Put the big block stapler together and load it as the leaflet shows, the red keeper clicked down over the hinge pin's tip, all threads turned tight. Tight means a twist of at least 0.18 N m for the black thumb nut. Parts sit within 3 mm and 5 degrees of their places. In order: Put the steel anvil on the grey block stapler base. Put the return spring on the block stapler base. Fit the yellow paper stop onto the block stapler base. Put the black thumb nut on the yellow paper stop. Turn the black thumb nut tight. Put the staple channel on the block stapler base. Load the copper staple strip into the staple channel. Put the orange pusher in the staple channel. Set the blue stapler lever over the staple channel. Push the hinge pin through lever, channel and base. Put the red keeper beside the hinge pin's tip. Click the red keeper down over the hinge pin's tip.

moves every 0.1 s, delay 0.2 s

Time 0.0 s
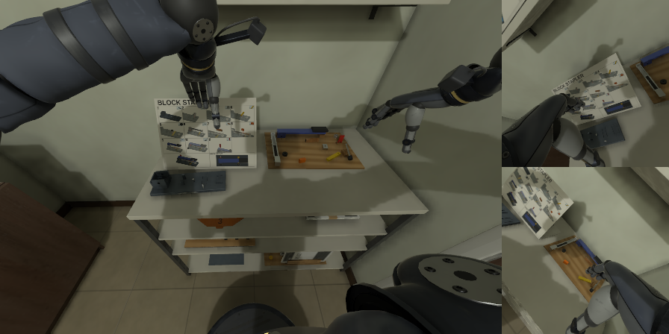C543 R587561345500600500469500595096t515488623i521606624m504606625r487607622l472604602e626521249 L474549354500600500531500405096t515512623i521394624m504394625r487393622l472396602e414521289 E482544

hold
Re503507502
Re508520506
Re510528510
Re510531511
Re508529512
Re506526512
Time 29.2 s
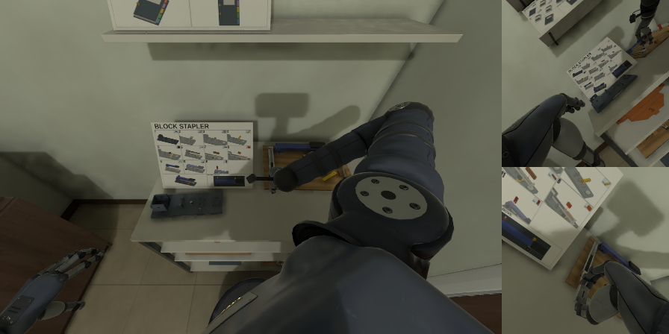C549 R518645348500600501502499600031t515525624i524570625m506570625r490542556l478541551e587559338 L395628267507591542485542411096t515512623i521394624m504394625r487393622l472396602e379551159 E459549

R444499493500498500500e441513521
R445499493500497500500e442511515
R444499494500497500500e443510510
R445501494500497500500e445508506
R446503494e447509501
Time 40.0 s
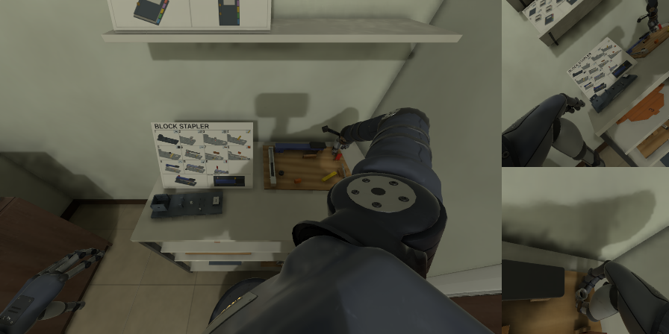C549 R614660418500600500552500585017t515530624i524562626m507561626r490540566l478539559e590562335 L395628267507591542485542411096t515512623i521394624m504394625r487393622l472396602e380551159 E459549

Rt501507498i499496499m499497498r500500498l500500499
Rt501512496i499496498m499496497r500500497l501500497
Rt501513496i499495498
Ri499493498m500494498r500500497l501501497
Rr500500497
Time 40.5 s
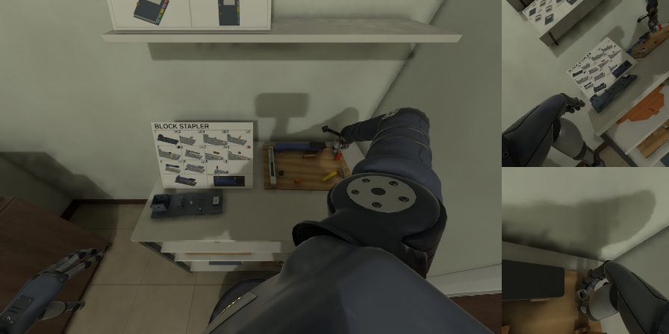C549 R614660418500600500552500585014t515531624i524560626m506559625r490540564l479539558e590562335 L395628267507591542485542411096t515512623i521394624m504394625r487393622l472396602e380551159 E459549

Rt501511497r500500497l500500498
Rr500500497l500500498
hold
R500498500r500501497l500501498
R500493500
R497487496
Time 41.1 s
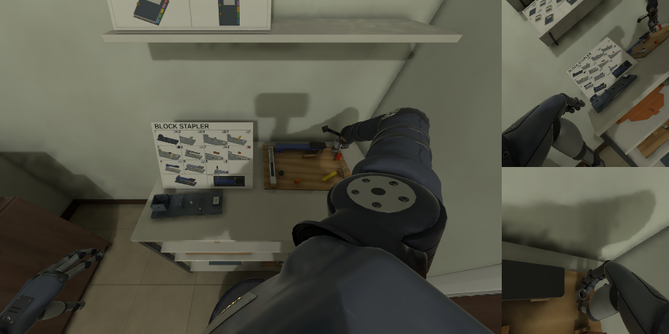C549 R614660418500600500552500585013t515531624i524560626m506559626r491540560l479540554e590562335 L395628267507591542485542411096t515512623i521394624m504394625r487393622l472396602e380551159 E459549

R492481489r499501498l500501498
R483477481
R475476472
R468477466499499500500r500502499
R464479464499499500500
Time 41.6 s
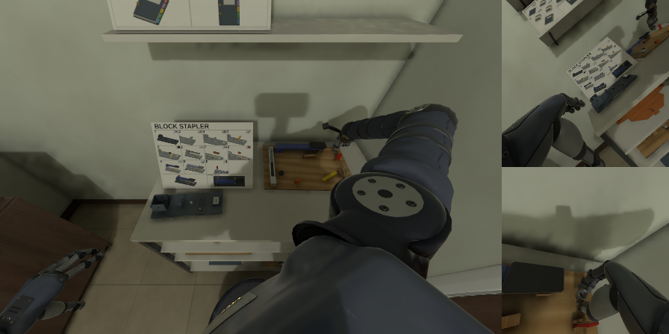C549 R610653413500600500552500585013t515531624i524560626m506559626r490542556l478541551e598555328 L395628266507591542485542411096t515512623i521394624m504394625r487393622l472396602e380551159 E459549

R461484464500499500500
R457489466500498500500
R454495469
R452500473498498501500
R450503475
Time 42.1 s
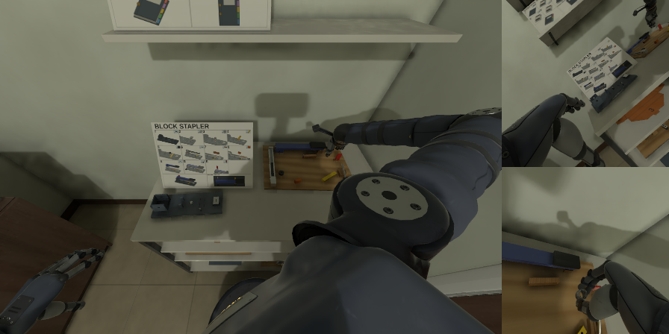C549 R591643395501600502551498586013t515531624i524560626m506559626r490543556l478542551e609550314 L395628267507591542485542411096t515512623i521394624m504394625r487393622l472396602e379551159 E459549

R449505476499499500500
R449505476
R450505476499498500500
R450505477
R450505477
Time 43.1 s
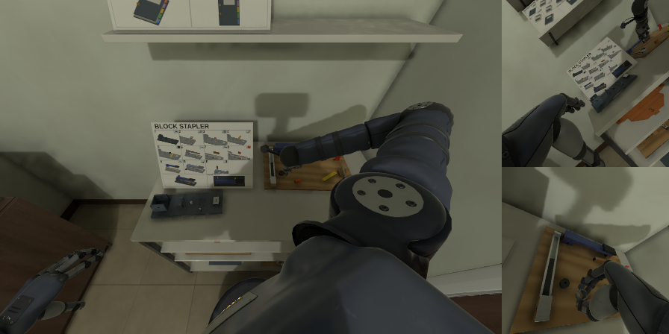C549 R537646369500600501547499588013t515531624i524560626m506559626r490543556l478542551e593557333 L395628267507591542485542411096t515512623i521394624m504394625r487393622l472396602e380551159 E459549

R450504477499499500500
R450504477500498500500
R450504476500498500500e448517518
R449504477e445515515
R449504479e444513511
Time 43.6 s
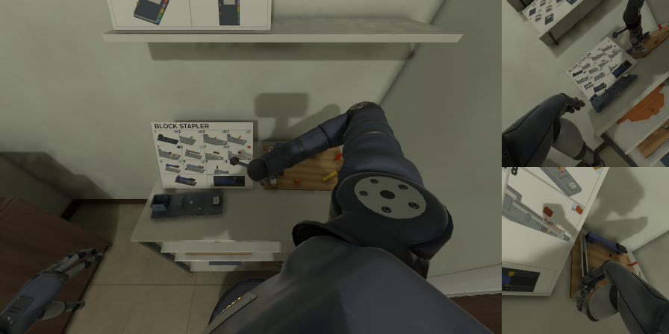C549 R510648357500600500545499589013t515531624i524560626m506559626r490543556l478542551e570565347 L395628266507591542485542411096t515512623i521394624m504394625r487393622l472396602e380551159 E459549

R448503482
R447501484
R447501486
R446500489e449508495
R446499492e449505492
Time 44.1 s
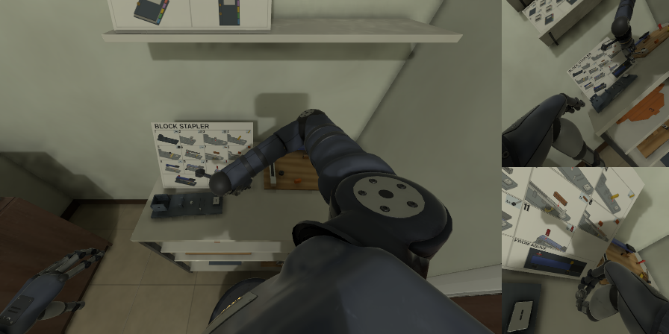C549 R482650346501600500544500590013t515531624i524560626m506559626r490543556l478542551e540573352 L395628267507591542485542411096t515512623i521394624m504394625r487393622l472396602e380551159 E459549

R445498493e451505488
R446499492e453505485
R447500491e454504482
R452500493500499501500e460503482
R461502494e468503483
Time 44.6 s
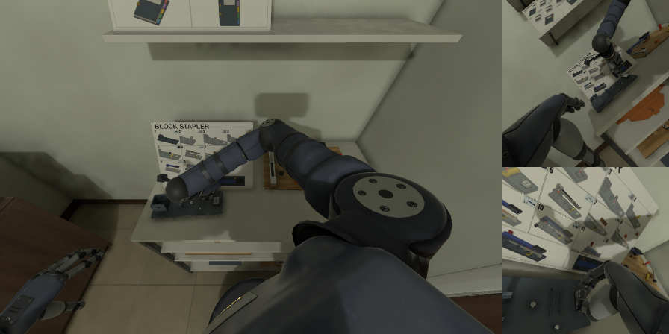C549 R453650341501600500544500590013t515531624i524560626m506559626r490543556l478542551e512577346 L395628267507591542485542411096t515512623i521394624m504394625r487393622l472396602e380551159 E459549

R474505496e477504486
R488507498e489504492
R497506500
hold
hold
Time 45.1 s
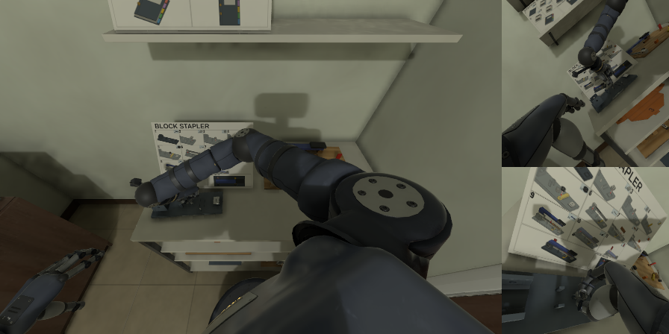C549 R435652339500600500544500590013t515531624i524560626m506559626r490543556l478542551e497579339 L395628267507591542485542411096t515512623i521394624m504394625r487393622l472396602e380551159 E459549

hold
Ri498492497
hold
hold
R500502501499500500500
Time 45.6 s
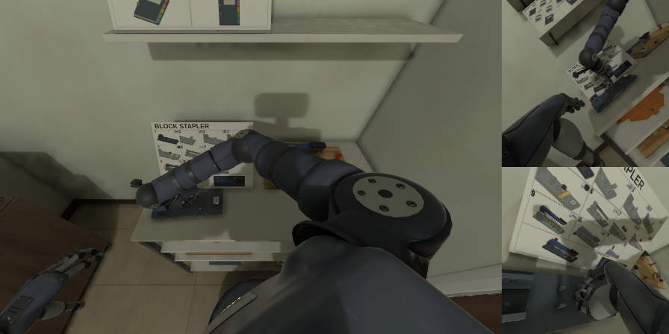C549 R435652339500600500543500590013t515531624i524560626m506559626r490543556l478542551e497579338 L395628267507591542485542411096t515512623i521394624m504394625r487393622l472396602e380551159 E459549

R500505501
R500506501499501501500
R500505500
R501505500
R501506500
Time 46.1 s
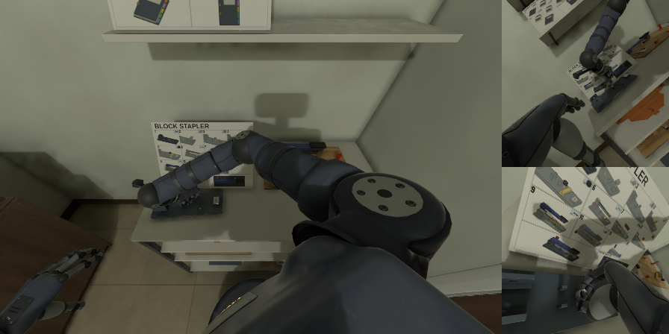C549 R435654339499600499544502590013t515531624i524559626m506559626r490543556l478542551e497580338 L395628267507591542485542411096t515512623i521394624m504394625r487393622l472396602e380551159 E459549

R500506500
R500505500
R500504500
R500503500
hold
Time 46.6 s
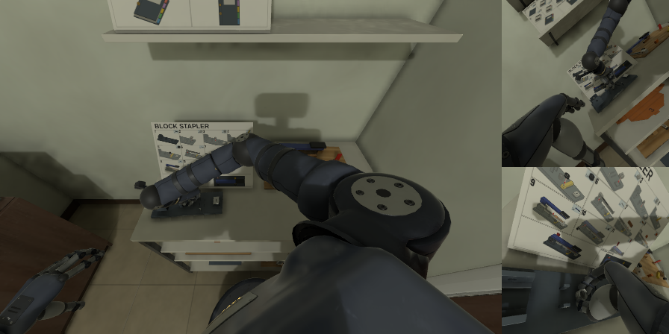C549 R435657339499600499544502590013t515531624i524559626m506559626r490543556l478542551e497582337 L395628267507591542485542411096t515512623i521394624m504394625r487393622l472396602e380551159 E459549

hold
hold
Rt501506499i499497499m500497499
Rt500499500i500499500m500499500
Rt500499500i500501500m500502500
Rt500498500i500503500m500503500
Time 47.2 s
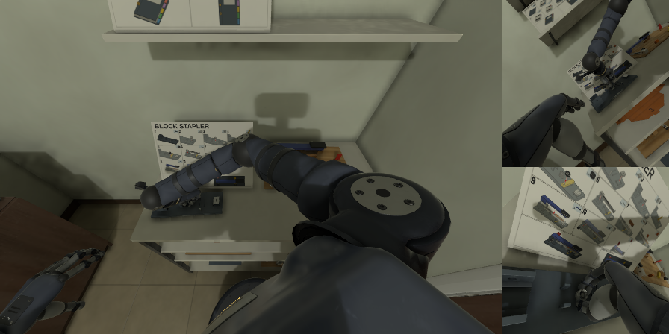C549 R435658339499600499544502590014t515530624i523560626m506559626r490543556l478542551e497582337 L395628267507591542485542411096t515512623i521394624m504394625r487393622l472396602e380551159 E459549

Rt500497500i500504500m500504500
Rt500495500i500508500m500508500r500499502l500499501
Rt500497500i500506500r500496503l501498505
Rt500499500r500499505l500499504
Rr500499504l500499503
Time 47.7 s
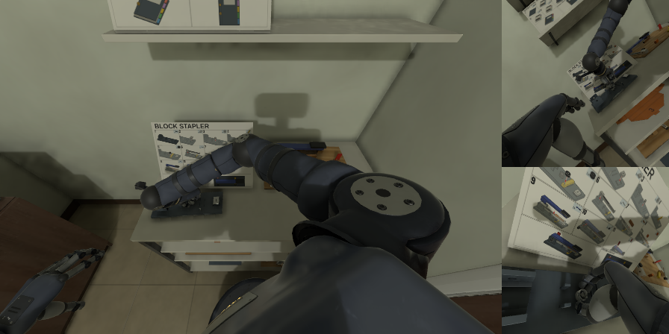C549 R435658339499600499544502590026t514525625i524566626m506566626r490542557l478541551e497582337 L395628267507591542485542411096t515512623i521394624m504394625r487393622l472396602e380551159 E459549

Rr500500506l500499504
R500499500l501499504
R500496500r500500504
R500492500r500500502
R500489500l500500501
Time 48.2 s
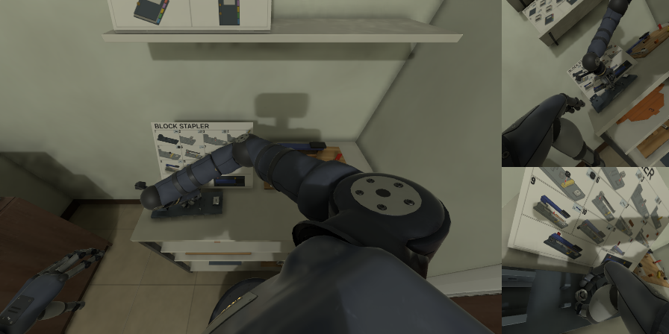C549 R435657339499600499544502590029t514525625i524568626m506568626r490540564l479539558e497582337 L395628267507591542485542411096t515512623i521394624m504394625r487393622l472396602e380551159 E459549

R500484500
R500476500e501486506
R500473500
R501476500
R501484500
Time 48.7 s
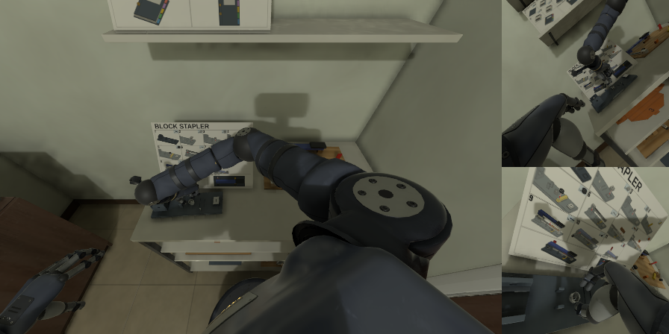C549 R435650339499600499544502590029t514525625i524568626m506568626r490540566l478539560e497578339 L395628267507591542485542411096t515512623i521394624m504394625r487393622l472396602e380551159 E459549

hold
hold
hold
R500500500
R498499500500499500500
R488494501500496500500
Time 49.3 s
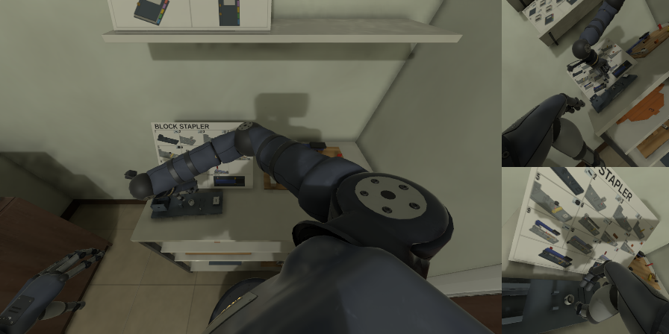C549 R435643339499600499544502590029t514525625i524568626m506568626r490540566l478539560e498575341 L395628267507591542485542411096t515512623i521394624m504394625r487393622l472396602e380551159 E459549

R476489503500492499500
R466485505501489499500
R462482506501488500500
R467484504501489501500
R476488503501492501500e487488493
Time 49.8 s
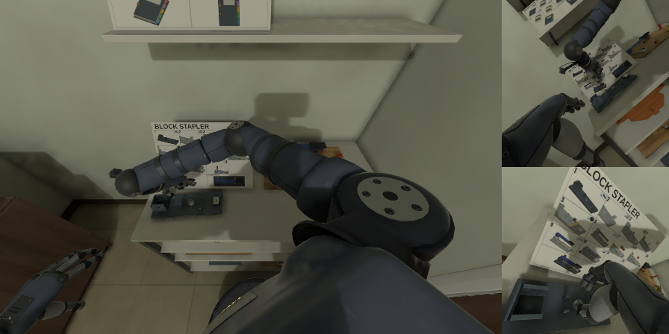C549 R426639340500600499535501594029t514525625i524568626m506568626r490540566l478539560e492572338 L395628267507591542485542411096t515512623i521394624m504394625r487393622l472396602e380551159 E459549

R488494502501495500500
hold
hold
hold
hold
R505489501500504500500
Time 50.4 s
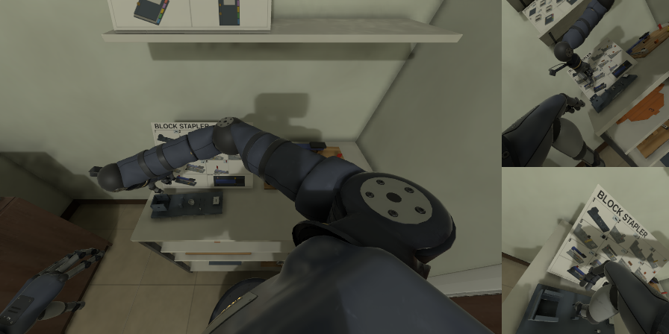C549 R415634342500600500522500597029t514525625i524568626m506568626r490540566l478539560e486567335 L395628267507591542485542411096t515512623i521394624m504394625r487393622l472396602e380551159 E459549

R510477502500508500500
R521470505500512500500
R533471507500514500500e521482518
R545480510500516500500e528475522
R552489511500517500500e531470522
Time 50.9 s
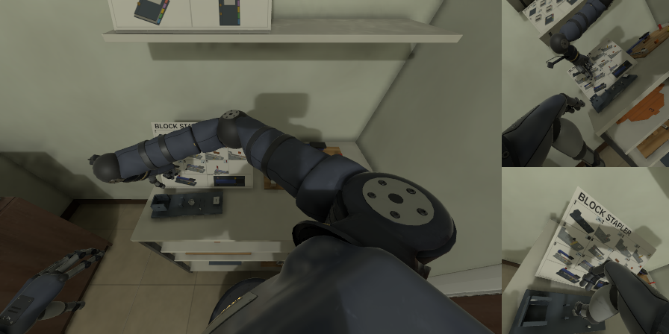C549 R422624343500600500535500594029t514525625i524568626m506568626r490540566l478539560e489564338 L395628267507591542485543411096t515512623i521394624m504394625r487393622l472396602e380551159 E459549

R555496511499518499500e532469519
R556499511499518499500e534469516
R556500512499517499500e535475514
R556500512499517499500e536481512
R556500512500518499500e540485511
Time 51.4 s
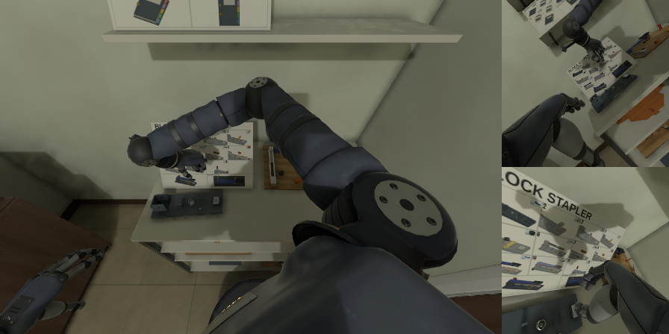C549 R449620349499600500562500578029t514525625i524568626m506568626r490540566l478539560e505550348 L395628267507591542485542411096t515512623i521394624m504394625r487393622l472396602e380551159 E459549

R556501511500518499500e541490509
R556501511499518499500
R556500511499517499500
R556500511500517499500
R555500512500517500500
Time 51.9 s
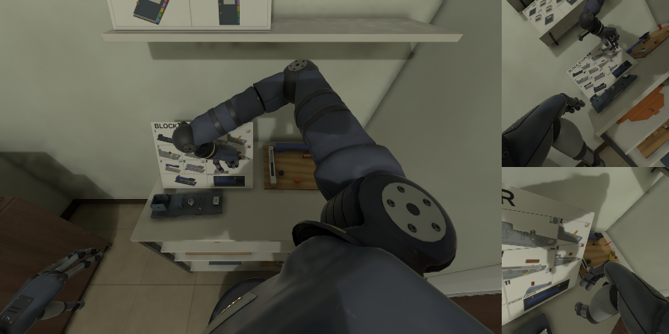C549 R479620355500600500584500555029t514525625i524568626m506568626r490540566l478539560e527543354 L395627267507591542485542411096t515512623i521394624m504394625r487393622l472396602e380551159 E459549

R555500512500517500500e550500496
R555500511500517499500e549500493
R555500511500517499500e548503490
R555500511500517499500
R555500511500517500500
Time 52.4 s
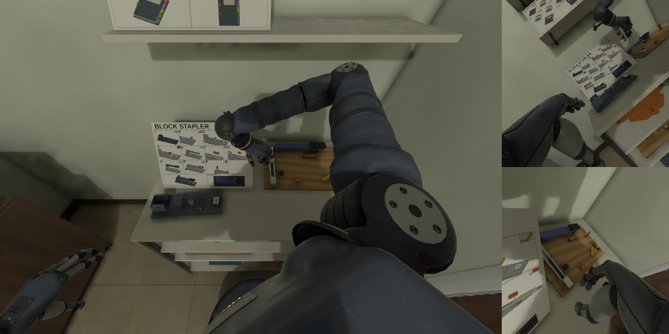C549 R509620361500600500597500526029t514525625i524568626m506568626r490540566l478539560e555544353 L395628267507591542485542411096t515512623i521394624m504394625r487393622l472396602e380551159 E459549

R555500511500517500500
R555500511500517499500
R554500511500517499500
R554500511500517499500
R554500511500517500500
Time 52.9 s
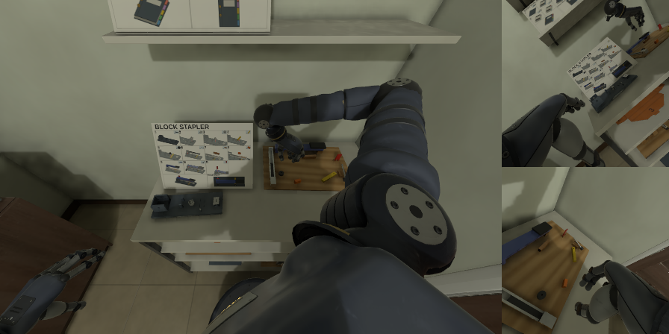C549 R538621367500600500600500494029t514525625i524568626m506568626r490540566l478539560e580548343 L395628267507591542485542411096t515512623i521394624m504394625r487393622l472396602e379552160 E459549

R555500511501517500500
R555500511501517499500
R555500511500517499500e519509480
R554500512500517499500e515508482
R554500512500517500500e512507486
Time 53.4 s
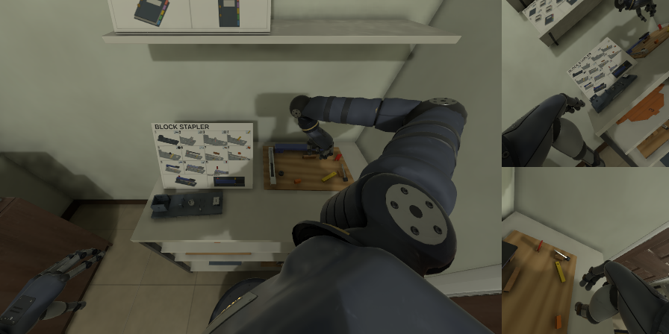C549 R568621373500600500593500463029t514525625i524568626m506568626r490540566l478539560e597553329 L395628267507591542485542411096t515512623i521394624m504394625r487393622l472396602e379552160 E459549

R553503511500517500500e507504490
R549515509500517499500
R541529508501517499500
R526542506501517499500
R511549504501516499500
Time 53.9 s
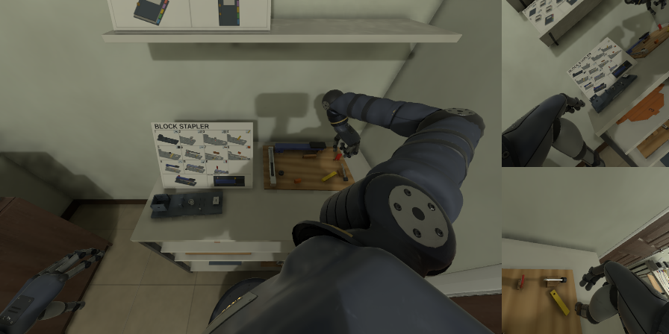C549 R596624378499600499577500436029t514525625i524568626m506568626r490540566l478539560e602555323 L395628267507591542485542411096t515512623i521394624m504394625r487393622l472396602e379551159 E459549

R503550502500515499500
R500545500500513500500e475509523 Le500499500
R500534499501509500500e482513514
R500524499501506500500
R500512500
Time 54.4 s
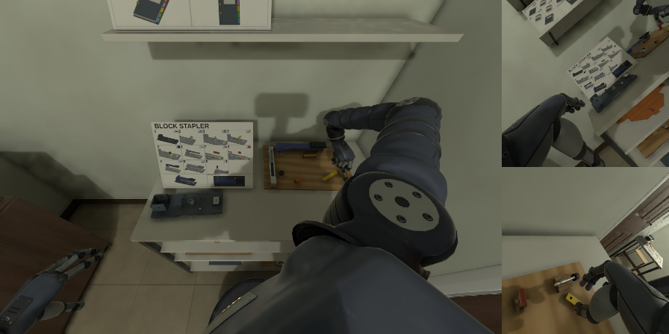C549 R601649379500600500556499417029t514525625i524568626m506568626r490540566l478539560e591555335 L395627266507591542485542411096t515512623i521394624m504394625r487393622l472396602e380550159 E459549

hold
hold
hold
hold
hold
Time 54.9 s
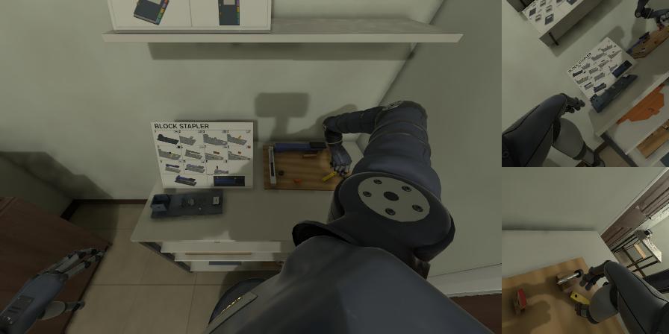C549 R601654380500600500553500415029t514525625i524568626m506568626r490540566l478539560e588559338 L395628267507591542485542411096t515512623i521394624m504394625r487393622l472396602e380551159 E459549

R500497500t501504499i500497499m500498499
R500495500t501509498i500495499m500496498r500500498l501501498
R500498499t501503500i500498500m500498500r499500500l501500500
R500503499t500504500i500498500m500498500r500500499l500500499
R500504500t500497501i500502500m500501501r500500501l500500501
Ri500501500
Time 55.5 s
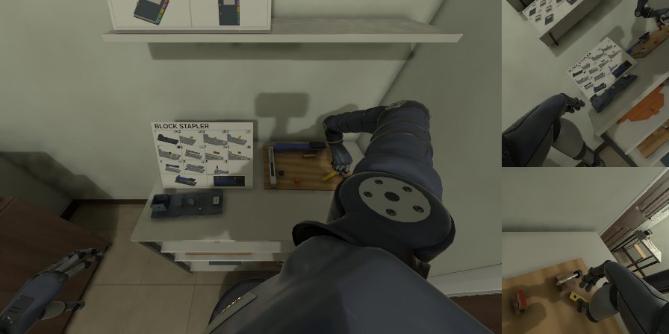C549 R601653380500600500553500415019t515531623i524565625m506566624r490540565l479539558e589558337 L395628267507591542485542411096t515512623i521394624m504394625r487393622l472396602e380551159 E459549

hold
hold
hold
R498506500500501501500
R497511500
R498513500499501500500
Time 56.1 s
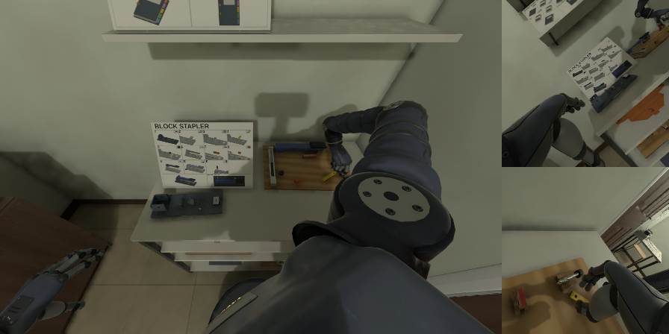C549 R601654380500600500553500415023t515528624i524566625m506566625r490540566l479539559e588559337 L395628267507591542485542411096t515512623i521394624m504394625r487393622l472396602e379551160 E459549

R499513500
R499511500
R500507500
R500504500
hold
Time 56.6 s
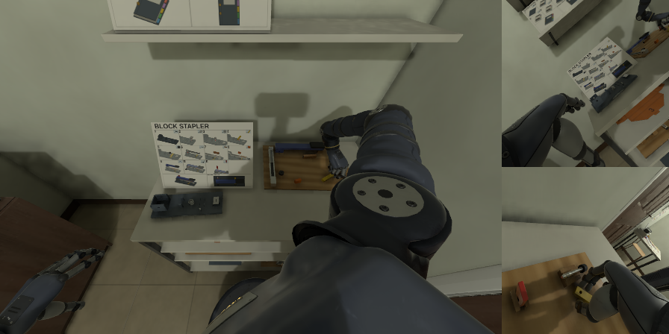C549 R600660379500600499552500415023t515528624i524566625m506566625r490540566l479539559e584562340 L395628267507591542485542411096t515512623i521394624m504394625r487393622l472396602e380551159 E459549

R500501500
hold
Rt500499500
hold
Rt500504500i500497500m500496500
Ri500496500m500495500
Ri500496500m500495500
Rt500505500i500495500m500495500
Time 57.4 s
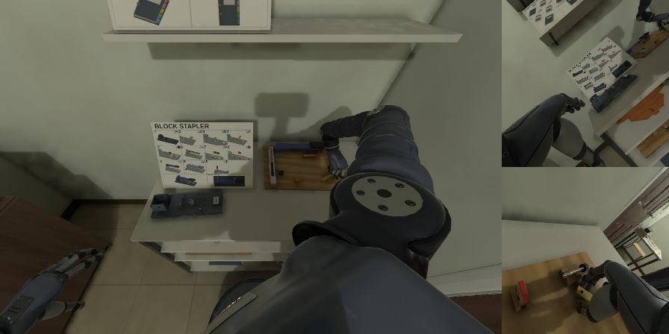C549 R600661380500600500552500415021t515529624i524565625m506564626r490540566l479539559e583563340 L395628267507591542485542411096t515512623i521394624m504394625r487393622l472396602e380551160 E459549

Rt500505500i500496500m500495500
Rt500505500i500495500m500497500
Rt500500499i500497500m500500499
Rt500510497i499497499m500495498r500500499
Rt501517494i499494497m499492496r500500497l500500497
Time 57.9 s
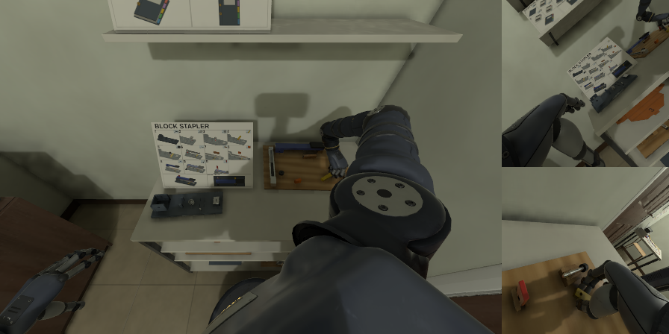C549 R600661380500600500552500415013t515531625i524559626m506560626r490540566l479539559e583563340 L395628267507591542485542411096t515512623i521394624m504394625r487393622l472396602e380551160 E459549

Rt502523492i498492496m499489495l501500497
Rr500500497
Rt502521493r500500497l501501498
Ri499491497l501500498
Rr500500497l500500498
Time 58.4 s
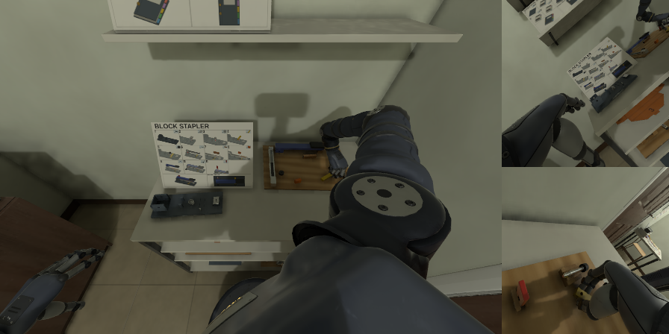C549 R600661380500600500552500415011t515533624i523559625m506559625r490540562l479539556e583563340 L395628267507591542485542411096t515512623i521394624m504394625r487393622l472396602e380551159 E459549

Rl500500498
R500500500r500501497l500500498
R500495500500499500500
R498490499500496500500r500501498l500501498
R491487494500492500500
R483486490500488500500
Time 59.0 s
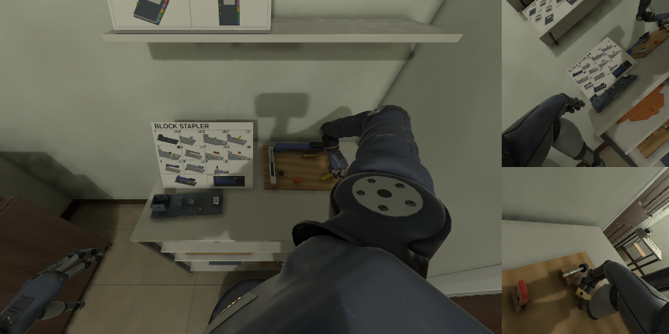C549 R600660380500600499552500415011t515533624i524559625m506559625r490541558l479540553e584562340 L395628267507591542485542411096t515512623i521394624m504394625r487393622l472396602e380551159 E459549

R478489488500484500500r499501499l500501499
R477494488500482500500
R477498488500481500500
R478499488500481500500
R478499488500482501500
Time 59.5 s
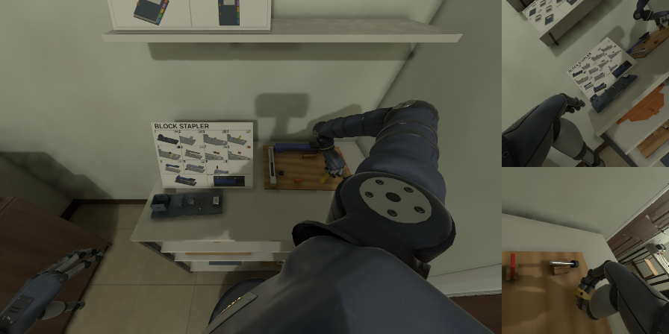C549 R591655375500600500571500430011t515533624i524559625m506559625r490542556l478541551e592557335 L395628267507591542485542411096t515512623i521394624m504394625r487393622l472396602e379551160 E459549

R478498488500482501500
R478499487499481500500
R478499488499481500500
R478499488500482500500
R478499488500482500500
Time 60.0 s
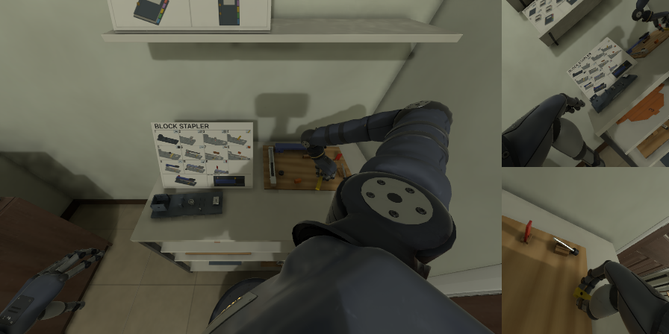C549 R580654369500600500590500456011t515533624i524559625m506559625r490542556l478542551e595556332 L395628267507591542485542411096t515512623i521394624m504394625r487393622l472396602e379551160 E459549

R478500487500481500500
R478499487500481500500
R478499488500482500500
R478499488500482500500
R478499488500481500500
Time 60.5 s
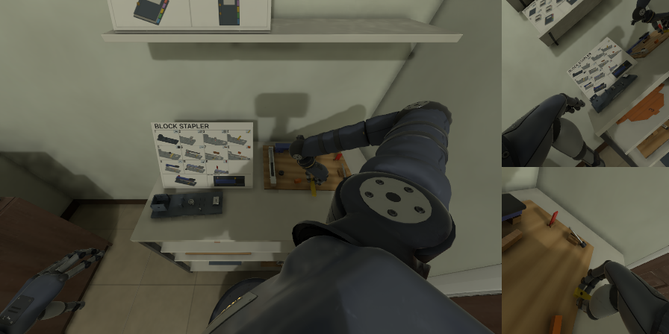C549 R567653362500600499600500493011t515533624i524559625m506559625r490542556l478542551e594556332 L395628267507591542485542411096t515512623i521394624m504394625r487393622l472396602e379551159 E459549

R478499488500481501500
R478500488500482501500
R478500487500482500500
R478499488500481500500
R479499488500481500500
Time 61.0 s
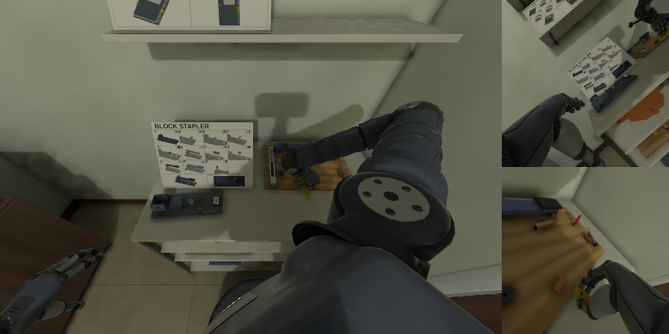C549 R555653355500600500596500527011t515533624i524559625m506559625r490542556l478542551e592557334 L395628267507591542485542411096t515512623i521394624m504394625r487393622l472396602e379551159 E459549

R478499488500482500500
R478499488500482500500
R478499488500481500500
R479499488500481500500
R478499488500481500500
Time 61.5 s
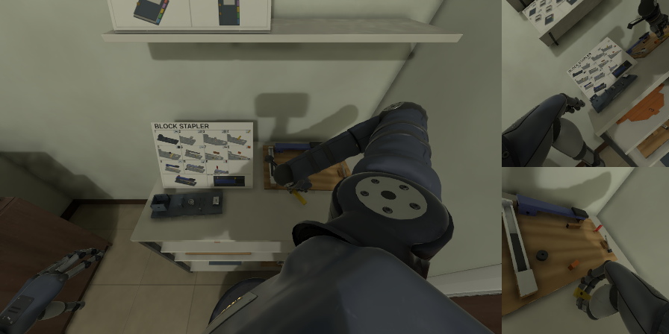C549 R543653349500600500581500558011t515533624i524559625m506559625r490542556l478542551e588559338 L395628267507591542485542411096t515512623i521394624m504394625r487393622l472396602e379551159 E459549

R478499488500482500500
R477499488500482500500e493510504
R477499490500481500500e492509504
R477499490499481501500e490506504
R476499492500481501500e489504506
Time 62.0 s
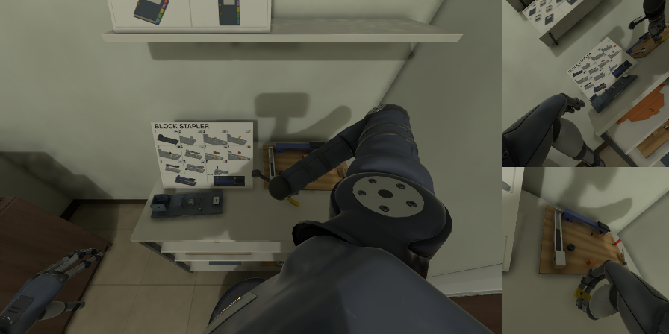C549 R531652343501600500556500583011t515533624i524559625m506559625r490542556l478542551e582563341 L395628267507591542485542411096t515512623i521394624m504394625r487393622l472396602e380551159 E459549

R477499492500481500500e488504506
R476499493500482500500e487503507
R476499494500482500500
R475499495500481501500
R475499496500481501500
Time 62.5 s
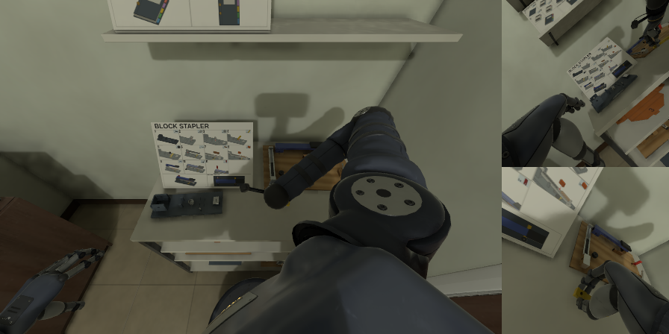C549 R519651338501600500524500597011t515533624i524559625m506559625r490542556l478542551e576566344 L395627267507591542485542411096t515512623i521394624m504394625r487393622l472396602e380551159 E459549

R475499497500481500500
R476499498500482500500
R476499498500482500500
R475498498500481501500e489495505
R475498497500481501500e489495505
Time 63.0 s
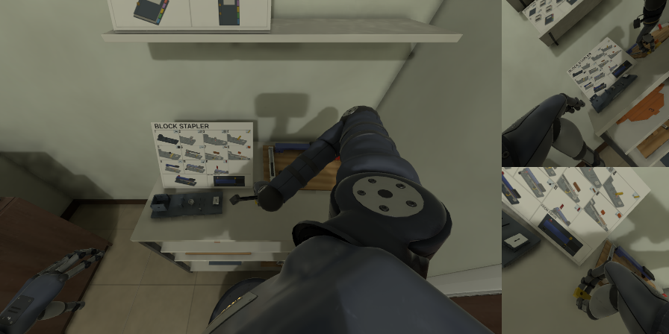C549 R505651336501600500489500599011t515533624i524559625m506559625r490542556l478542551e570567347 L395628267507591542485542411096t515512623i521394624m504394625r487393622l472396602e380551159 E459549

R475499498500482500500
R475499498500481500500
R475499498500481501500
R477499497500483501500
R486499498500489500500t501520493i498490496m500490496r500501499
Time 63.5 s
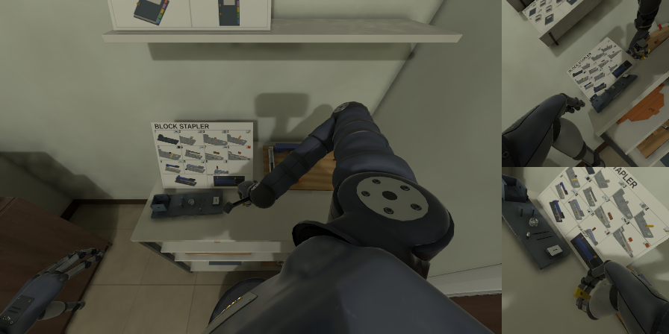C549 R492651335501600500455500590011t515533624i524559625m506559625r490542556l478542551e565565349 L395628267507591542485542411096t515512623i521394624m504394625r487393622l472396602e380551159 E459549

R495499500
hold
hold
R490499499499493500500e499501500
R480499498499485500500e495501501
